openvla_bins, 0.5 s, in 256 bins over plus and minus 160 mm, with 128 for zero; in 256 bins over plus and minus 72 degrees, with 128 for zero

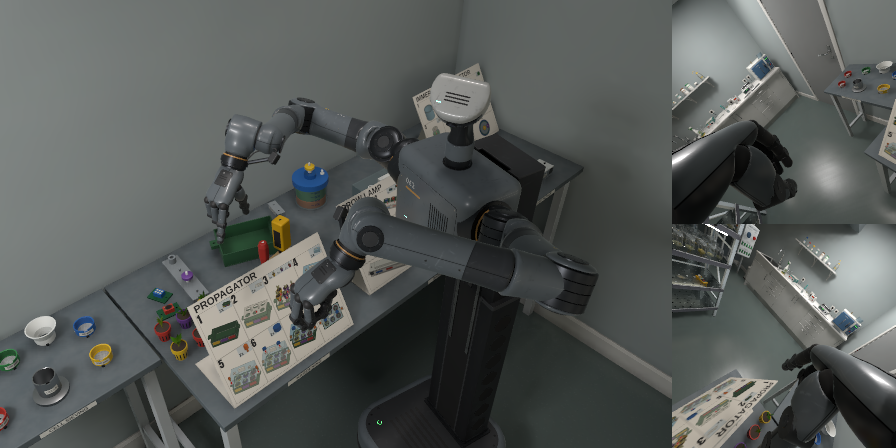R -253 -1 1457, 1 77 63, -50 55 -67, 70, tips 17 -13 122, 29 104 124, 6 44 75, -13 40 66. L -40 170 1124, 1 77 63, 86 -33 39, 16, tips 17 -31 123, 25 -63 125, 6 -63 124, -13 -41 67. Base. Camera 1366, -1 -77 -64

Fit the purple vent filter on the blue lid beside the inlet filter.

128 128 128 128 128 128 255 128 128 128 128 128 128 128 173 168 128 128 128 128 128 128 128 128 128 41 128 128 128 128 128 128 128 128 128 128 128 128 128 128 128
